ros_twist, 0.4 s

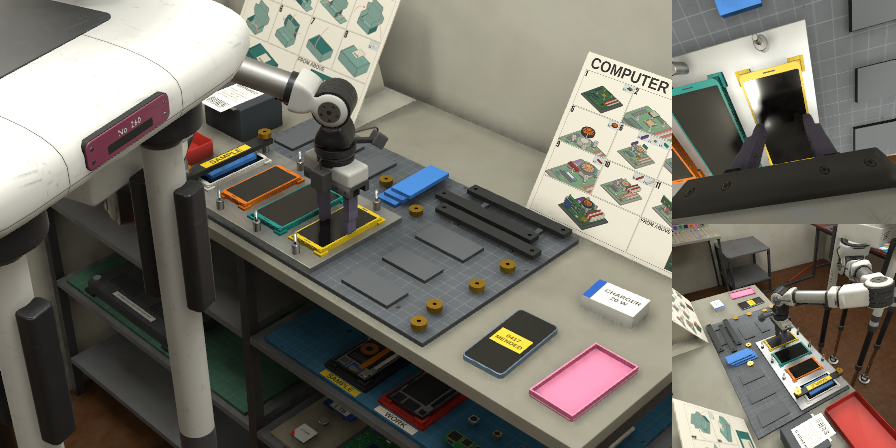R 630 -81 895, 1 0 -100, -29 -96 0, 51. Base. Camera -774 -891 1929, 73 42 -54, 49 -87 -2

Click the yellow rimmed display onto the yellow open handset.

twist: {linear: {x: 0.030, y: -0.010, z: 0.111}, angular: {x: 0.01, y: 0.01, z: 0.01}}
gripper: {position: 0.054}
cmd_vel: {linear: {x: 0.000, y: 0.000}, angular: {z: 0.000}}
